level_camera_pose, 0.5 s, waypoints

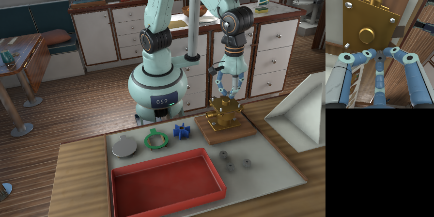R 207 455 735, 0 100 1, -2 -1 100, 17, tips 0 -16 146, 15 8 148, -14 8 147. Base. Camera 593, -5 56 82, 100 8 0
R552614434500600501498499600017t500500500i500500500m500500500 B500500500

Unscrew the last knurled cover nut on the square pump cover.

R552613434500600501528499596022t500497500i503502500m497501500
